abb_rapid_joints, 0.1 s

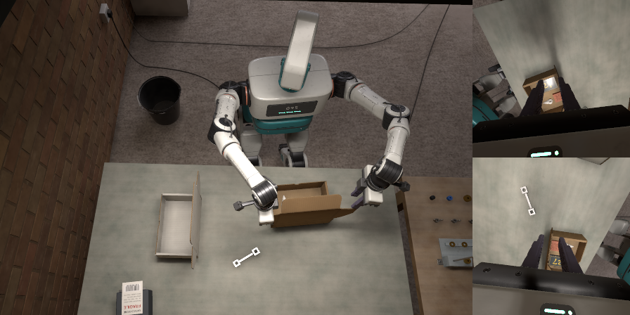R joints 125 13 -113 41 -54 104 -63, 574 -172 235, 2 7 -100, -100 2 -2, 35. L joints 121 21 -93 53 -68 107 -67, 555 167 245, 5 -10 -99, 97 -22 7, 35. Torso joints 204. Base. Camera 873 -311 1518, -38 5 -92, 10 99 1
T_ROB_R: MoveAbsJ [124.8,13.5,-113.1,40.9,-54.4,104.3,-62.9], vmax, fine, tool0;
T_ROB_R: g_MoveTo 35.2;
T_ROB_L: MoveAbsJ [120.6,20.8,-93.4,52.5,-68.0,107.3,-67.0], vmax, fine, tool0;
T_ROB_L: g_MoveTo 34.9;
Set_torso [203.8];
Set_base [0.0,0.0,0.0];

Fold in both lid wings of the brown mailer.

T_ROB_R: MoveAbsJ [124.9,13.5,-113.1,41.0,-54.4,104.3,-62.9], vmax, fine, tool0;
T_ROB_L: MoveAbsJ [119.3,14.3,-95.6,39.9,-69.3,109.5,-64.6], vmax, fine, tool0;
Set_base [0.0,0.1,0.0];
